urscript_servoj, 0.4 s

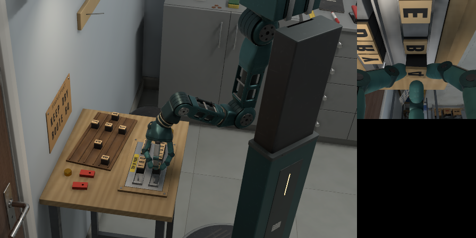R joints -78 -4 123 -14 -88 -114, 127 346 60, -32 31 -90, -92 -31 22, 19, tips 0 -22 152, 18 11 152, -8 5 147. Torso joints 746. Base. Camera -946 1174 1239, 62 -53 -58, -61 -79 7
servoj([-1.3563, -0.0648, 2.1382, -0.2531, -1.5322, -1.9860])
rq_move(222)
set_thumb([0.000, -0.022, 0.152])
set_index([0.018, 0.011, 0.152])
set_middle([-0.008, 0.005, 0.147])
set_torso([0.746])
set_base([0.000, 0.000, 0.0000])

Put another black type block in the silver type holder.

servoj([-1.3354, -0.0811, 2.1096, -0.2400, -1.4822, -2.0074])
rq_move(247)
set_thumb([0.000, -0.015, 0.149])
set_index([0.010, 0.004, 0.148])
set_middle([-0.009, 0.005, 0.148])
set_base([0.000, 0.000, -0.0001])
